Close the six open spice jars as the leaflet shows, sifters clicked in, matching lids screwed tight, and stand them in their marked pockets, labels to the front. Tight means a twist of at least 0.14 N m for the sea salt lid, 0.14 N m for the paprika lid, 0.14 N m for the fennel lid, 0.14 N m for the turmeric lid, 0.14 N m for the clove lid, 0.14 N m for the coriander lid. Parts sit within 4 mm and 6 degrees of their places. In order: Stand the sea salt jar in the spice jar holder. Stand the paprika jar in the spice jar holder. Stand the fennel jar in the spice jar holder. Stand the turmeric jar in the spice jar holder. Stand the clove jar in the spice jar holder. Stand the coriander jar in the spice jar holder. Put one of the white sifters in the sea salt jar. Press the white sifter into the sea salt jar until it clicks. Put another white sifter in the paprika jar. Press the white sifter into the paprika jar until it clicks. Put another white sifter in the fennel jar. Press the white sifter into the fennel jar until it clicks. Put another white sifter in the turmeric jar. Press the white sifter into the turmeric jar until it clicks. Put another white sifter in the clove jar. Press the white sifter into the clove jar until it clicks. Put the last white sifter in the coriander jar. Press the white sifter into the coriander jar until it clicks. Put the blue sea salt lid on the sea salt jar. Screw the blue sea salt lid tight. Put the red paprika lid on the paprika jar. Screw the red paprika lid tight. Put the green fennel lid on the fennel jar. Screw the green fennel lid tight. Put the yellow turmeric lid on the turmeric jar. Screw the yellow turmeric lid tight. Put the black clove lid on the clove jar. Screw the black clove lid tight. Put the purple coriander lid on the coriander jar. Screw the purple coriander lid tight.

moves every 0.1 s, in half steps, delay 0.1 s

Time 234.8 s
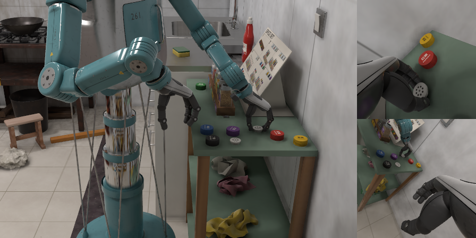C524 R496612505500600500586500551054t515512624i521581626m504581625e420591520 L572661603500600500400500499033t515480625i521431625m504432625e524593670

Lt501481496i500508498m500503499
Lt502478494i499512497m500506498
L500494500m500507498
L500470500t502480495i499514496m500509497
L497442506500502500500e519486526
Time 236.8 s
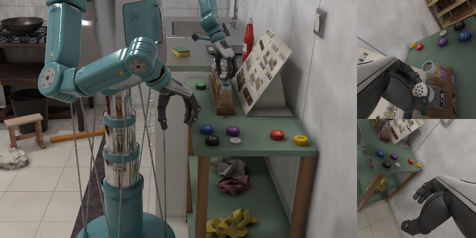C524 R496612505500600500586500551054t515512624i521581626m504581625e420591520 L545631663501600500435500576030t515477624i522432625m503432625e519537737

hold
L500504500t501485497i499509498m501505499
L500510500498498502500t500496499i500503499m500501499
L500514500t500501500i500499500m500499500
L500514500t500501500i500499500m500499500
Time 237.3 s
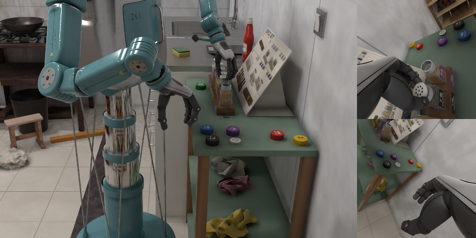C524 R496612505500600500586500551054t515512624i521581626m504581625e420591520 L545632663500600500435500576031t515477624i522431625m504432625e519538736

Lt500501500i500498500m500498500
Lt500502500i500498500m500498500
L500492502t500505500i500494500m500494500
L500484502
L498480500t500502500
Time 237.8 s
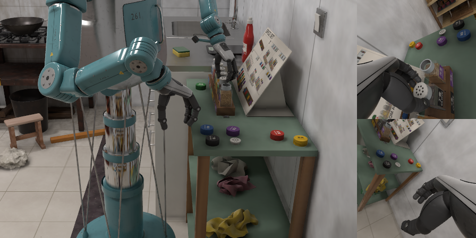C524 R496612505500600500586500551054t515512624i521581626m504581625e420591520 L544633663500600500435500576038t515481624i522427625m504428625e519539736

L496482500
L498488500i499500500
hold
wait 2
Lt500494500i500505500m500505500
L500502500502500498500t500488500i500511500m500511500
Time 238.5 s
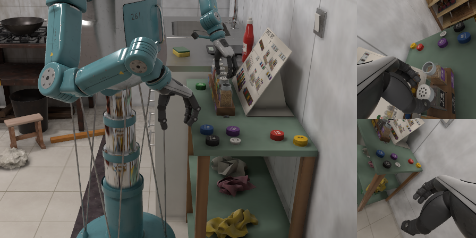C524 R496612505500600500586500551054t515512624i521581626m504581625e420591520 L544630663500600500435500576044t515483624i521424625m504424625e519535737

Lt500488500i500512500m500512500
L498502500t501495499i500503499m501501499
L500502500t501500500i500501500m500501500
L500502500t500499500i500501500m500501500
L500502500t500491498i500507499m500505499
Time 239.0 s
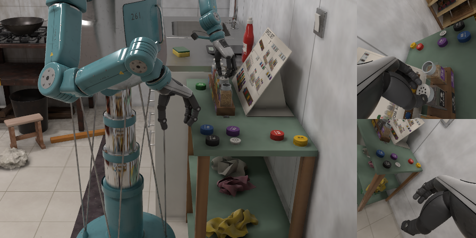C524 R496612505500600500586500551054t515512624i521581626m504581625e420591520 L544630663501600500435500576024t515472624i521434625m504433625e519536737

L500502500t500499500i500501500m500502500
L500504500t500497500i500501500m500501500
L500504500t501492498i500505499m500503500
L500506502t500499500i500501500m500501500
L500510502t499504501i500498501
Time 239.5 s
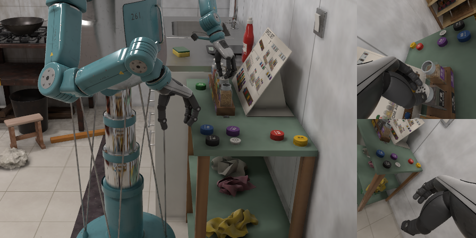C524 R496612505500600500586500551054t515512624i521581626m504581625e420591520 L544631663501600500435500576014t516466623i521438625m504437625e519537737

L500512500
L500516500t499506502m500498501
L498518502t499507502i501495502
L498520502t499507502i501494502
Lt500508502
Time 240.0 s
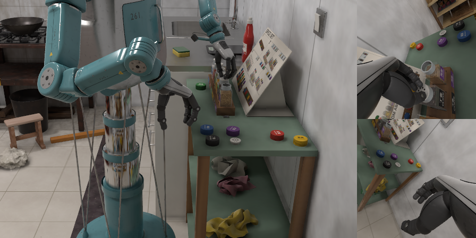C524 R496612505500600500586500551054t515512624i521581626m504581625e420591520 L544632663501600500435501576011t515465623i521440624m504438625e519537737

L502502502t499509502i501493502m500498501
L500502502t499510502i501492502
Lt500504501
Lt501498500i500494501
Lt501496499
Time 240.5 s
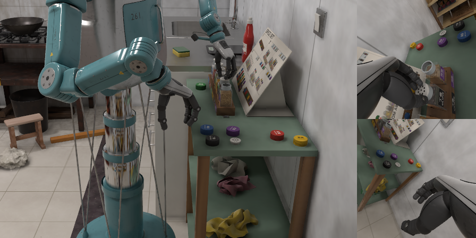C524 R496612505500600500586500551054t515512624i521581626m504581625e420591520 L544631663501600500435500576023t515474625i522436626m504436626e519537737

Li500496500m500501500
L500496502t500501500i500493500m500497500
L498474502t500508500i500487500m500490500
L501458488t500514500i500487499m500485499
L500472450500498500500t500515500i500489500m500486500
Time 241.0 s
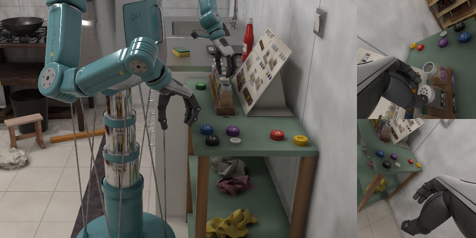C524 R496612505500600500586500551054t515512624i521581626m504581625e420591520 L544628663501600500435500576032t515475625i521426626m504430626e519535737

L501496411i500495500m500491500
L500518385
L503530375
L501538371
L501542371
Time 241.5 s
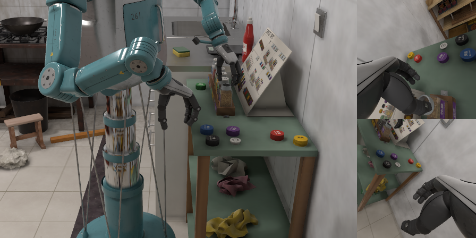C524 R496612505500600500586500551054t515512624i521581626m504581625e420591520 L545630636500600500434500575054t515488625i522418626m504418625e523559728

L503546373e514600385
L505550374e512580382
L505552376498502498500
L505554378
L506552380
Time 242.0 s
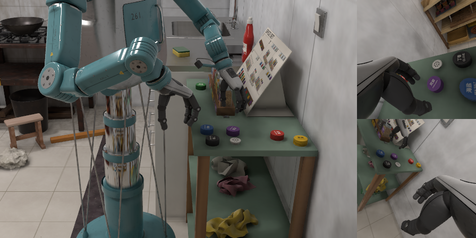C524 R496612505500600500586500551054t515512624i521581626m504581625e420591520 L546642606500600501434500575054t515488625i522418626m504418625e526586697

L505550389
L505542409
L502532435498502500500
L502516468
hold
